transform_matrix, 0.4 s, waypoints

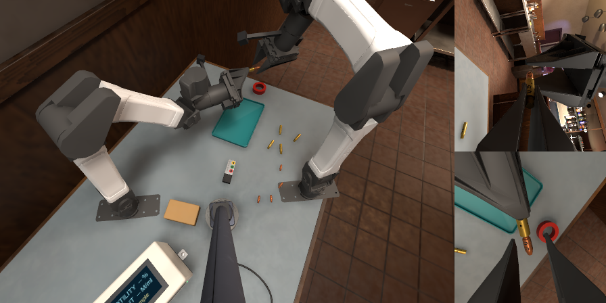R 408 -153 227, 29 21 -93, 89 29 34, 30. L 395 -112 225, 34 -94 -2, -35 -14 92, 9. Camera -96 -6 626, 47 -5 -88, -10 -99 0
right matrix: -0.342 0.894 0.289 0.408 0.934 0.291 0.206 -0.153 0.100 0.340 -0.935 0.227; gripper: 0.030
left matrix: 0.873 -0.355 0.336 0.395 0.305 -0.141 -0.942 -0.112 0.381 0.924 -0.015 0.225; gripper: 0.009

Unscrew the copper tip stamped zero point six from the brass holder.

right matrix: -0.342 0.896 0.283 0.406 0.934 0.293 0.203 -0.153 0.099 0.334 -0.937 0.227; gripper: 0.000
left matrix: 0.862 -0.382 0.335 0.395 0.302 -0.144 -0.942 -0.113 0.408 0.913 -0.009 0.227; gripper: 0.000
